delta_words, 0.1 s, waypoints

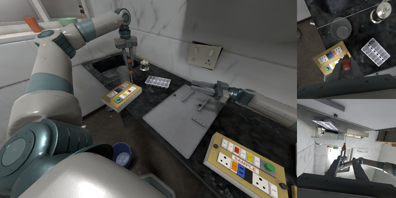R 261 351 464, -92 0 40, -40 1 -92, 46. L -134 323 665, 1 100 -1, 84 0 54, 30. Base. Camera 1388, 0 71 71, 100 0 0

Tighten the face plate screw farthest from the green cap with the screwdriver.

R down 1 away 1 tipnear 1 L right 1 down 3 away 1 tipaway 1 cw 47 close 10 B500500500
